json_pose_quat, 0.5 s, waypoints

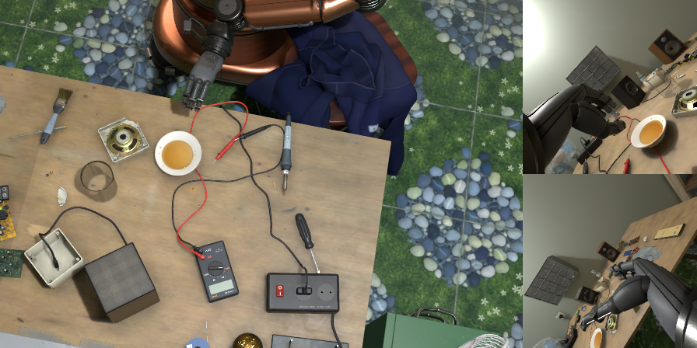R 423 -388 287, 71 69 14, 69 -66 -29, 81, tips 13 -10 103, 18 89 104, 3 90 105, -11 90 102. L 600 -4 131, 67 -17 -73, -72 8 -68, 26, tips 13 -20 104, 18 -58 105, 3 -59 105, -10 -59 102. Camera 1259 172 1775, -30 1 -95, -18 98 6
{"right": {"position": [0.423, -0.388, 0.287], "rotation": [0.386, -0.637, -0.151, -0.650], "gripper": 0.081, "thumb": [0.013, -0.010, 0.103], "index": [0.018, 0.089, 0.104], "middle": [0.003, 0.090, 0.105], "ring": [-0.011, 0.090, 0.102]}, "left": {"position": [0.600, -0.004, 0.131], "rotation": [0.212, -0.606, 0.704, -0.303], "gripper": 0.026, "thumb": [0.013, -0.020, 0.104], "index": [0.018, -0.058, 0.105], "middle": [0.003, -0.059, 0.105], "ring": [-0.010, -0.059, 0.102]}}

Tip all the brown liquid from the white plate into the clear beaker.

{"left": {"position": [0.602, -0.006, 0.120], "rotation": [0.237, -0.599, 0.710, -0.284], "index": [0.018, -0.059, 0.105], "middle": [0.003, -0.058, 0.105]}}
